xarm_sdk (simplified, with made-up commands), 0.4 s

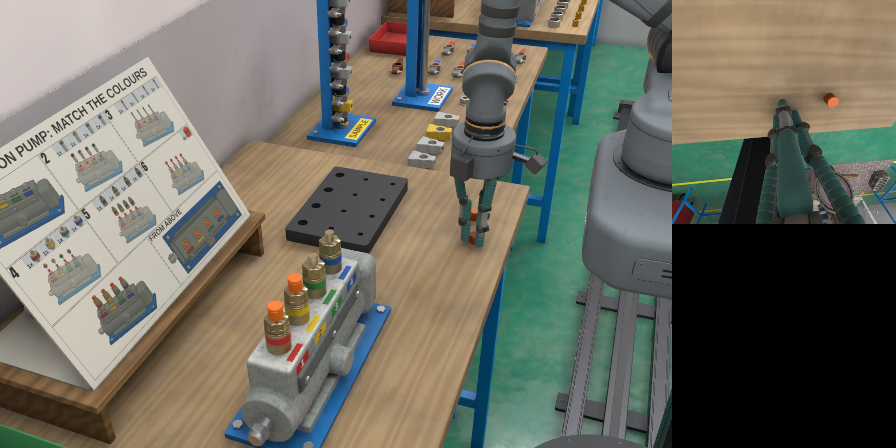R 329 -114 777, 0 0 -100, 62 -78 0, 17. Base. Camera 182 950 1512, 30 -78 -56, -94 -34 -3
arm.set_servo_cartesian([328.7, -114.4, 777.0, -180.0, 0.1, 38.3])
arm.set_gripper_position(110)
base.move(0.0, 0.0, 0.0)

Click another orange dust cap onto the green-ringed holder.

arm.set_servo_cartesian([339.3, -87.0, 835.0, -180.0, 0.1, 38.3])
arm.set_gripper_position(65)
